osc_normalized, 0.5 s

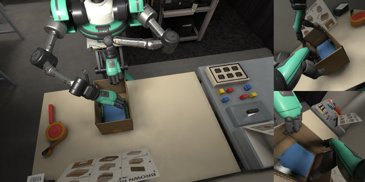R 564 -8 1000, 7 -1 -100, 1 100 0, 96, tips 15 -16 121, 22 110 123, 4 110 123, -12 111 120, -27 104 102. L 393 11 976, 1 1 -100, -100 1 -1, 30, tips 15 -24 125, 21 -69 126, 4 -70 125, -13 -70 121, -27 -72 109. Base. Camera 924 60 1711, -50 9 -86, 17 98 0

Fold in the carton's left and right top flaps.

[0.003, -0.003, -0.181, 0.010, 0.042, 0.012, -1.00, 0.003, -0.022, -0.014, 0.000, 0.025, -0.019, 0.000, 0.024, -0.012, 0.000, 0.018, -0.012, 0.003, 0.013, -0.011, 0.000, 0.000, 0.000, 0.000, 0.000, 0.000, 0.38, 0.000, 0.000, 0.000, 0.000, 0.000, 0.000, 0.000, 0.000, 0.000, 0.000, 0.000, 0.000, 0.000, 0.000, 0.000, 0.000, 0.000, 0.000]
